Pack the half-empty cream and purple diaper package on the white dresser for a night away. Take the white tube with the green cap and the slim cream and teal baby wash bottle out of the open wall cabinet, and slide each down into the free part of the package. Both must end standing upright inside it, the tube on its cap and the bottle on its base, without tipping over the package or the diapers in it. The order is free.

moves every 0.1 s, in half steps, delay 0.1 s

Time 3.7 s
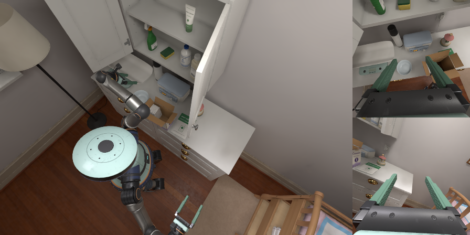C565 R523757244556506582579466449080e456817199 L423725427544573552575502434080e451707356

hold
R500496500 L500496500
R500484500e500486500 L500486500e500486500
R500470500e500470502 L500470500e500468500
R500458500e500458500 L500458500e500458500
R500450500e503450495 L500448500e498456501
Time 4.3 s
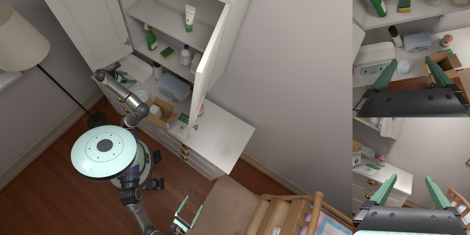C565 R523751244556506582579466449080e456811199 L423719427544573552575502433080e451701356

R500450500e503452495 L500450500e498458501
R500456500e500458498 L500456500e498458500
R500462500e500462502 L500462500e500460500
R500462500e500462502 L500462500e500460500
R500458500e500458500 L500458500e500458500
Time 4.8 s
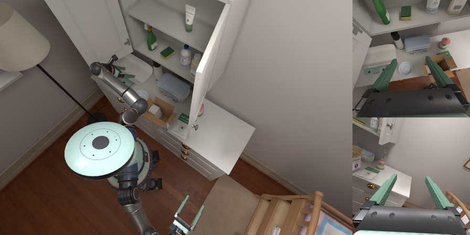C565 R523739244556506582579466449080e456799198 L423707427544573552575502433080e451690356

R500458500e500458500 L500458500e500458500
R500458500e500458500 L500460500e500458500
R500462500e500460502 L500462500e500460500
R500466500e497464503 L500466500e502460499
R500476500e494474507 L500476500e504466499
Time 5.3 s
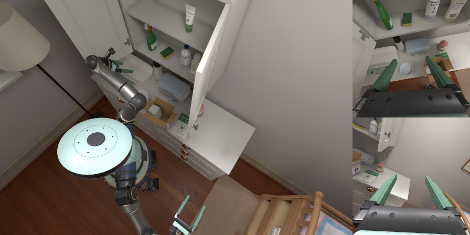C565 R523728244556506582579466449080e456788198 L423696427544573552575502433080e451679356

L500488500e502482499
R500498500
hold
hold
hold
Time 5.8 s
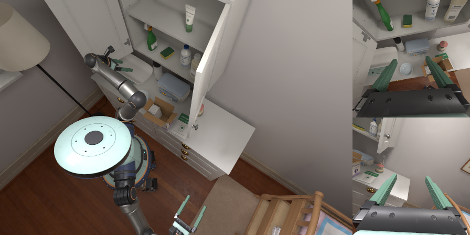C565 R523727244556506582579466449080e456786199 L423695427544573552575503433080e451676356

L521488517499500504500
L543474537496500507500
L560464551496500509500
L569458555496500509500
L575454555496502507500e503500530
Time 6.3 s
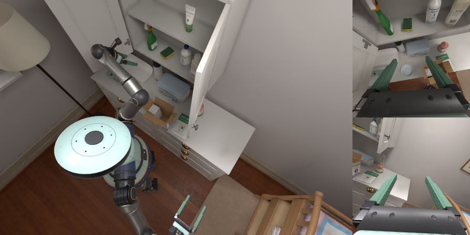C565 R523727244556506582579466449080e456786199 L435688437539577550574505433080e455678363

L580450552e491492522
L582448546503502495500
L585448541507504489500
L593444534508504481500
L593444526512504474500
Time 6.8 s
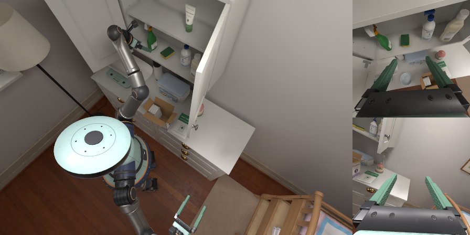C565 R523727244556506582579466449080e456786199 L458674449545574550573503431080e453677370

L596444519518502469500
L601444516521502470500
L604448514525500473500
L601452516527496473500
L597454515529494474500
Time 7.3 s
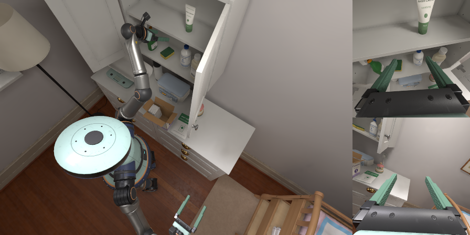C565 R523727244556506582579466449080e456786199 L485659453561549562572498431080e459680366

L590458511528496478500
L574468509525496483500
L554476507517496488500
L528486503510498492500
hold
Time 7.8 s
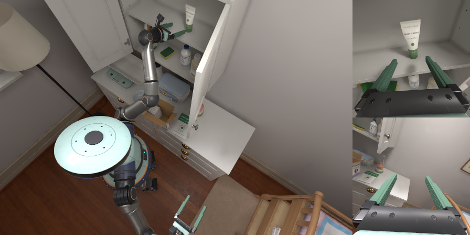C565 R523727244556506582579466449080e456786199 L503652455564528571575500433080e466687363

hold
hold
L518502519
L536500537502500499500
L551502553
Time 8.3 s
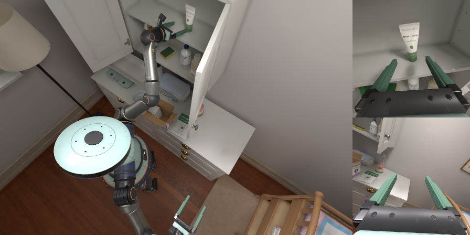C565 R523727244556506582579466449080e456786199 L506651459564527572575500433080e466687367

L558502561502498499500
L554500560
L551500555
L537500542
L526500529
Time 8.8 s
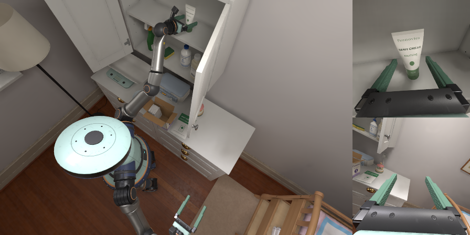C565 R523727244556506582579466449080e456786199 L520652474563527573575500434080e464688384

L513498513
L505498505
hold
L500498500500502498495
hold
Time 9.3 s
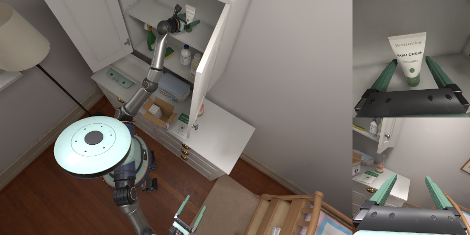C565 R523727244556506582579466449080e456786199 L522652476564526572575500434080e463688387

L498500500500500500500
hold
hold
hold
L502500500500500500495
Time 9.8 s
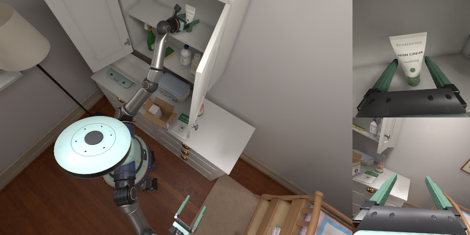C565 R523727244556506582579466449080e456786199 L521652476564526572575500434075e463688387

hold
L500500500500500500495
hold
L500500500500500500495
hold
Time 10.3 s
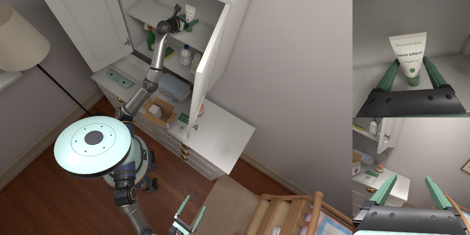C565 R523727244556506582579466449080e456786199 L522652475564526572575500434060e463688387

L500500500500500500495
hold
L500500500500500500495
hold
L500500500500500500495
